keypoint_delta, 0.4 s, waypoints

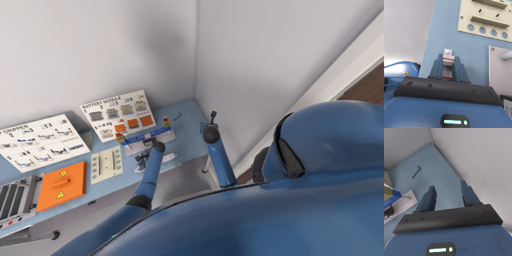R 94 646 454, 3 67 74, 100 0 -5, 60. L -342 845 256, -66 70 -28, -39 0 92, 25. Base. Camera 887, 0 83 55, 100 0 0

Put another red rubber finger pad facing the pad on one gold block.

R500500500 L500490500510501477490500524 B500500500
